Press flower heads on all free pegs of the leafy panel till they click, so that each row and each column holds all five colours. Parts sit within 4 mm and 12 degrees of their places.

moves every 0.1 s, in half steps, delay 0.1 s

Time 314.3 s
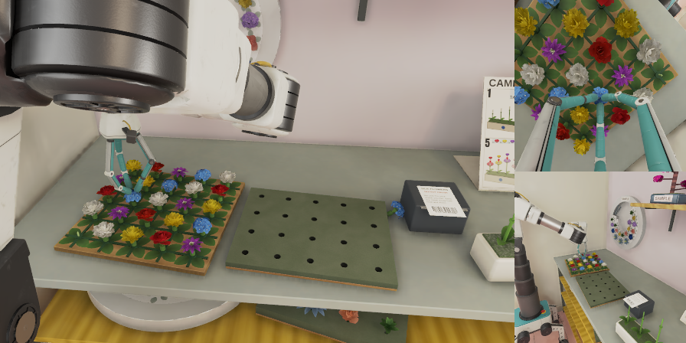C531 R427634452500600500400500494010t500487699i509504698m490506699e504559401

hold
Ri502504503
Ri503505504
Rt500501500i503506504
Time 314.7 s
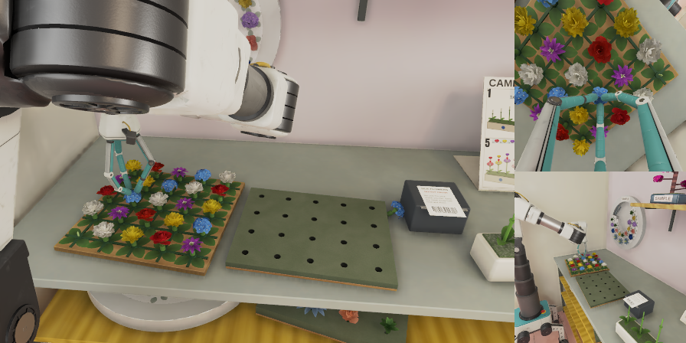C531 R427634452500600500400500494011t500487700i509503697m489506699e503559401

Ri504506504
R500510498t500497499i507509504m497502500
R502498498t500491499i514513504m492504500
R507482497500502500500t500483499i521517504m488507500e516486503
R527462496500510500500t500483500i527519502m486508500
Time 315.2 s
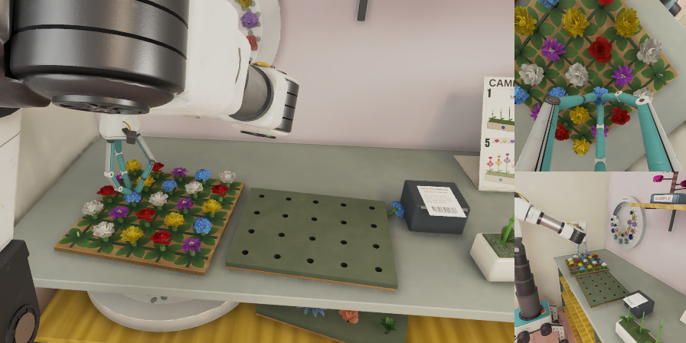C531 R428634452500600500400500494018t500483699i511506698m486508699e504559401

R553446496500518500500t500487501i514507499m488507500
R588454496500524500500t500494501i502499498
R614470496500524500500i496495499
R630486497500526498500
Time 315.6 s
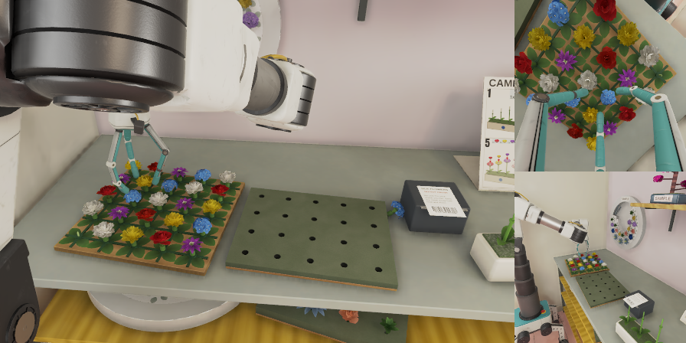C531 R436627452500600500400500503060t500465700i534522700m471517699e512556400

R632494495500526498500i498498500
R632496495500526500500
R632498495500524500500
R632496495500524500500
